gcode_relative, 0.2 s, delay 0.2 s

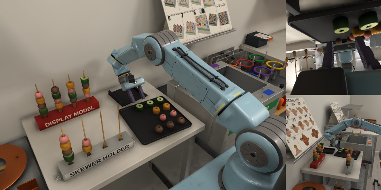R 612 30 60, -65 0 -76, 0 -100 0, 41. Base. Camera -94 481 669, 67 -47 -57, -57 -82 0

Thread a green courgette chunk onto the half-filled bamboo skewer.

G91 G1 X-6.9 Y-0.6 Z-20.1
